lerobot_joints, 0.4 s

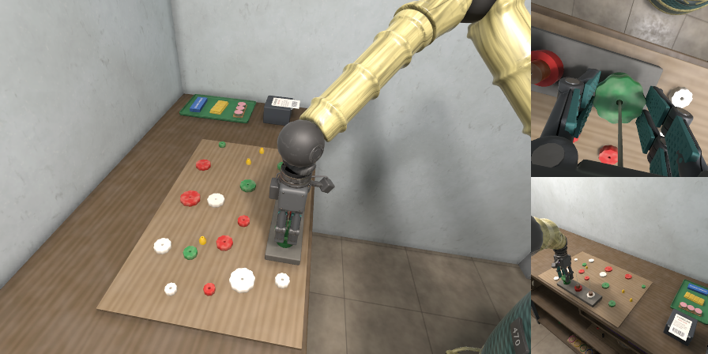R joints 134 27 46 116 -59 -59 48, 641 -70 85, 1 0 -100, -28 96 0, 54. Torso joints 544. Camera 519 374 607, 30 -71 -64, -90 -43 5
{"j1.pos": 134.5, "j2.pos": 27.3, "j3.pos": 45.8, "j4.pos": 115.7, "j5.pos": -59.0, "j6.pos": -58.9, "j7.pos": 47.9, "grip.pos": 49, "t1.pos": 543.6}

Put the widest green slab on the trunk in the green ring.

{"j1.pos": 134.5, "j2.pos": 27.3, "j3.pos": 45.8, "j4.pos": 115.7, "j5.pos": -59.0, "j6.pos": -58.9, "j7.pos": 47.9, "grip.pos": 62, "t1.pos": 543.6}
